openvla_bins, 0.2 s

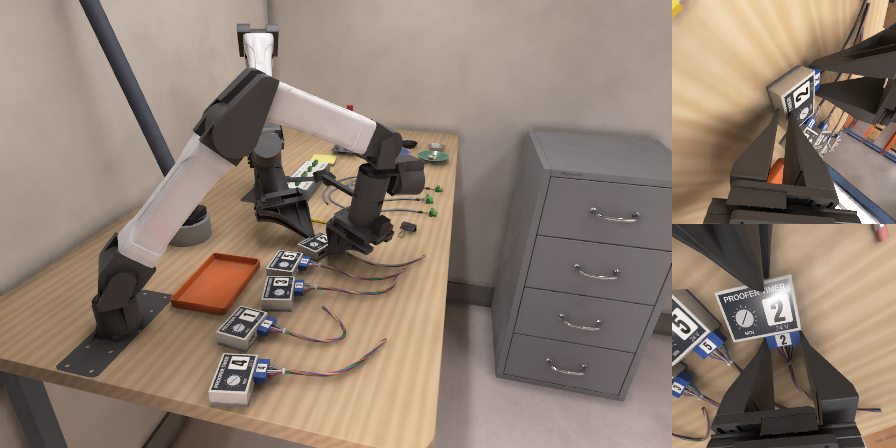R 2 44 919, -17 81 56, 64 -34 69, 34. L -55 19 950, 30 93 -21, 28 -30 -91, 12. Camera 478, 1 -89 -45

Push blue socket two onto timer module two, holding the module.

131 131 128 125 129 124 154 128 125 126 128 128 128 69
